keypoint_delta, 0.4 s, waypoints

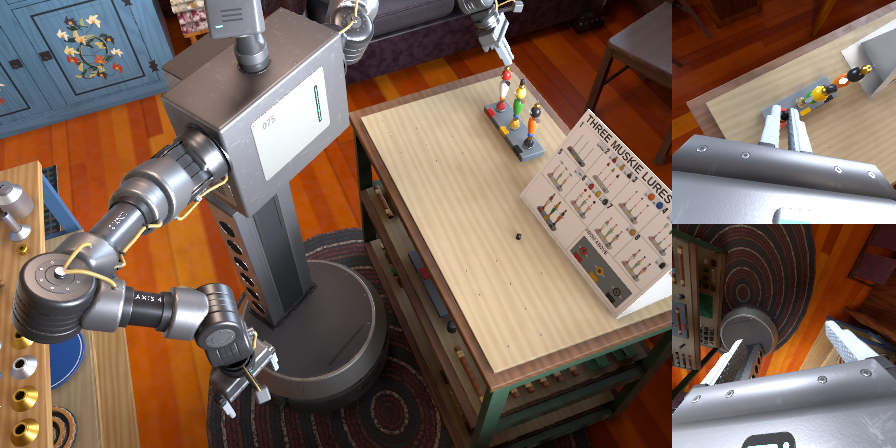R -266 1114 449, 0 100 0, -64 0 -77, 110. L 389 1128 1403, 49 85 -20, -37 0 -93, 12. Base. Camera 1355, -7 80 60, 100 9 0

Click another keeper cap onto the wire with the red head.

R500500500 L500506500504501511496501489 B500500500
